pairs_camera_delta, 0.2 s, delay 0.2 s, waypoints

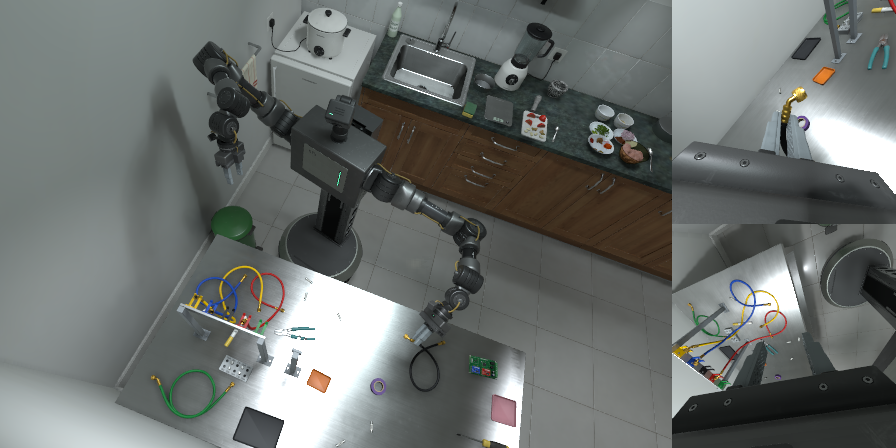R -370 -174 1338, -2 72 69, 40 -63 67, 50. L 286 416 1304, -68 73 4, -30 -33 90, 10. Base. Camera 1575, 12 -48 -87

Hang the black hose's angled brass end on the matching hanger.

R: position x=+0 y=+0 z=+0 | L: position x=+36 y=-56 z=-92 rotation rx=-19.6 ry=+0.0 rz=+17.9 grip=-10 | base forward=+0 left=+0 turn_left=+0.0
